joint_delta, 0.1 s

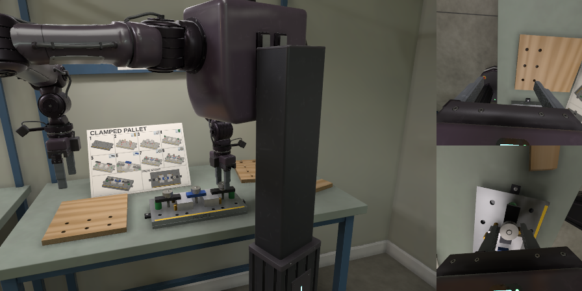R joints 68 31 -112 118 -68 -32 90, 265 -93 92, 0 0 -100, -100 9 0, 44. L joints 100 90 -112 117 -79 -6 2, 347 410 227, 0 0 -100, 91 -40 0, 102. Torso joints 920. Base. Camera -537 547 525, 76 -59 -27, -62 -79 -2

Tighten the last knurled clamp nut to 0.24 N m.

R530485466501523514242500 L499500499500501500500500 B500500500
